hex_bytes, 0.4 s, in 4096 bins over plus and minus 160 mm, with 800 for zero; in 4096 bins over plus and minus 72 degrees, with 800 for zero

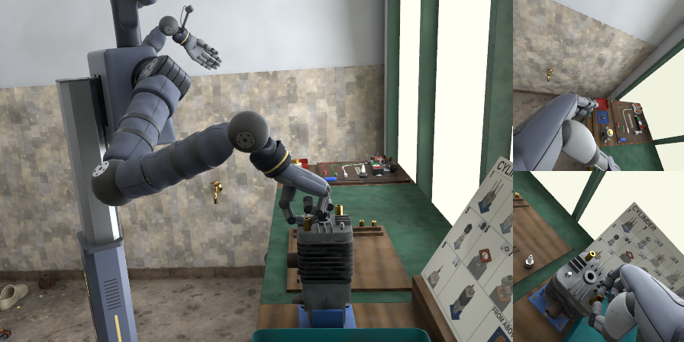R 78 333 812, 0 100 0, 99 0 15, 2, tips 18 34 106, 18 58 108, 7 44 63, -10 41 57, -22 41 52. L -158 21 1868, 82 54 -17, 1 -32 -95, 96, tips 15 12 123, 21 -106 124, 4 -106 125, -13 -107 122, -28 -104 102. Base. Camera 576, -2 26 97, 100 7 0

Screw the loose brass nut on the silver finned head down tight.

80F7E77FF808804CD8FFF8008008008008008008008008007F18137EF800800800800800800800800800000800800800800800800800800800800800800800800800800800800
